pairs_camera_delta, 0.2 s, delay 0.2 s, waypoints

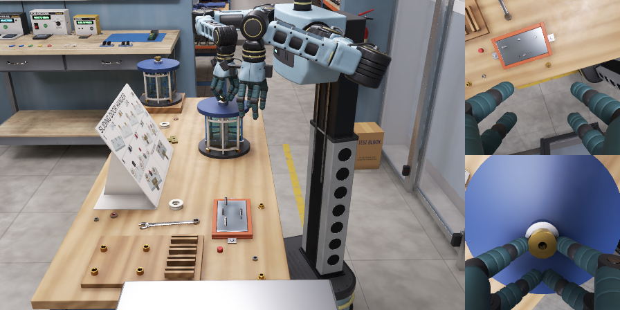R -23 -209 1683, 1 90 44, 83 -25 50, 24, tips 18 -20 131, 19 20 131, -19 7 127, -19 -8 127. L 54 -125 1250, -1 90 44, 30 -42 86, 56, tips 19 36 131, 19 -37 131, -19 -36 131, -19 36 131. Base. Camera 755, -1 -90 -44

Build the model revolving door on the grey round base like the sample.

R: position x=-18 y=+0 z=+0 rotation rx=+0.4 ry=+53.7 rz=+26.0 grip=-15 thumb thumb_x=+0 thumb_y=+6 thumb_z=-2 index index_x=+1 index_y=-9 index_z=-3 middle middle_x=+0 middle_y=+6 middle_z=+2 ring ring_x=+0 ring_y=-6 ring_z=+2 | L: position x=+0 y=-1 z=+1 grip=+1 thumb thumb_x=+0 thumb_y=+0 thumb_z=+0 index index_x=+0 index_y=+0 index_z=+0 middle middle_x=+0 middle_y=-1 middle_z=+0 ring ring_x=+0 ring_y=+0 ring_z=+0 | base forward=+0 left=+0 turn_left=+0.0
